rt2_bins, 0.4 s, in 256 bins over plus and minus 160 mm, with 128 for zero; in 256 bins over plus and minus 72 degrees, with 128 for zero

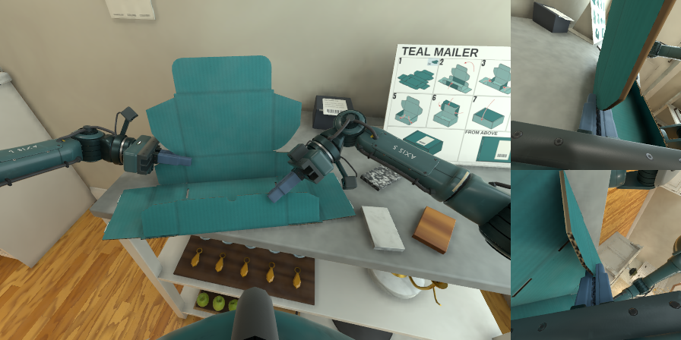R 422 -40 57, -44 75 -50, -81 -8 58, 2. L 526 165 66, 5 -97 -25, -97 -11 22, 3. Base. Head 0 42. Camera 113 0 406, 74 0 -67, 0 -100 0

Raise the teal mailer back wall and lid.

0 117 127 134 131 104 128 255 120 127 130 130 112 128 255 128 128 128 128 128
